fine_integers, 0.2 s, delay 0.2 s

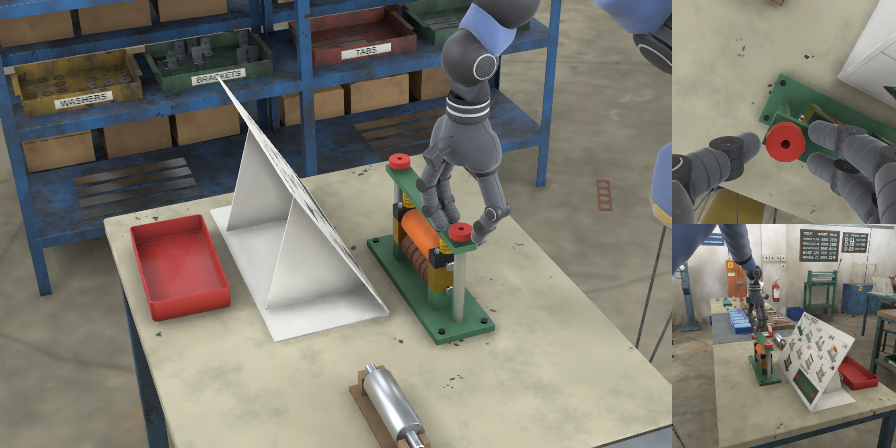R 660 -58 193, 0 -1 -100, 22 -98 1, 41, tips 0 -32 176, 15 30 178, -15 32 178. Base. Camera 1438 1013 1034, -39 -75 -54, -87 48 -3
65955,-5766,19330,31170,3469,4,4079,0,-3203,17599,1517,3050,17760,-1517,3203,17769,0,0,0

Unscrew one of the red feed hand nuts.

66057,-5871,19167,30166,-8755,-58,4170,0,-3285,17700,1517,3131,17842,-1517,3187,17831,0,-2,0
